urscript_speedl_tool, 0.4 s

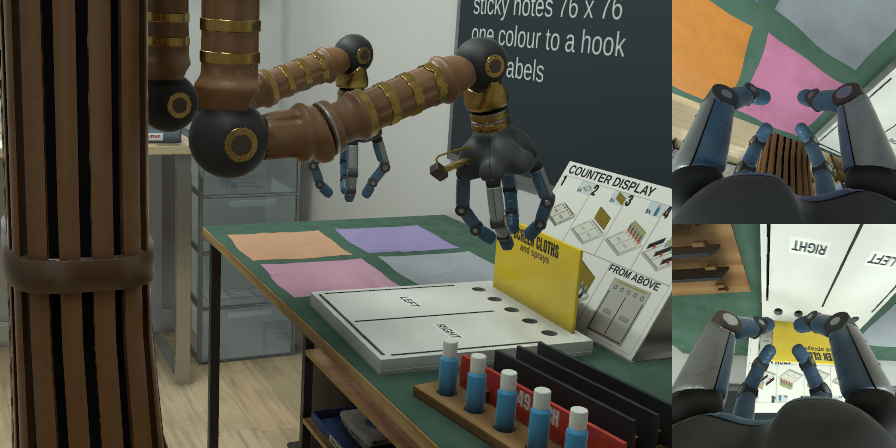R 297 341 1471, 26 96 14, 29 -21 93, 44, tips 0 -32 178, 32 0 178, 0 32 179, -32 0 178. L 40 370 1925, 0 100 0, 100 0 9, 60, tips 0 40 179, 40 0 179, 0 -40 179, -40 0 179. Base. Camera 548, 1 23 97, 100 -4 0

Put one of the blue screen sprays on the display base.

speedl(in_tool([0.027, -0.161, -0.023, -0.22, -0.14, -0.14]), a=5) # right
rq_move(197) # right
set_thumb([0.000, 0.000, 0.000]) # right
set_index([0.000, 0.000, 0.000]) # right
set_middle([0.000, 0.000, 0.000]) # right
set_ring([0.000, 0.000, 0.000]) # right
speedl(in_tool([0.000, 0.000, 0.000, 0.00, 0.00, 0.00]), a=5) # left
rq_move(176) # left
set_thumb([0.000, 0.000, 0.000]) # left
set_index([0.000, 0.000, 0.000]) # left
set_middle([0.000, 0.000, 0.000]) # left
set_ring([0.000, 0.000, 0.000]) # left
set_base([0.000, 0.000, 0.000])
